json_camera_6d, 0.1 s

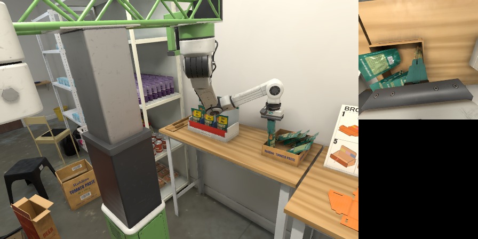R 475 58 1059, 9 92 38, -76 -18 62, 2. Base. Camera 631, -9 -92 -38
{"arm": {"position": [0.475, 0.058, 1.059], "rotation": [-0.640, 0.346, -0.686, -0.763, -0.184, 0.619], "gripper": 0.002}, "base": [0.000, 0.000, 0.000]}

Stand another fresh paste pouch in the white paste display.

{"arm": {"position": [0.474, 0.047, 1.054], "rotation": [-0.640, 0.346, -0.686, -0.764, -0.184, 0.619], "gripper": 0.005}, "base": [0.000, 0.000, 0.000]}
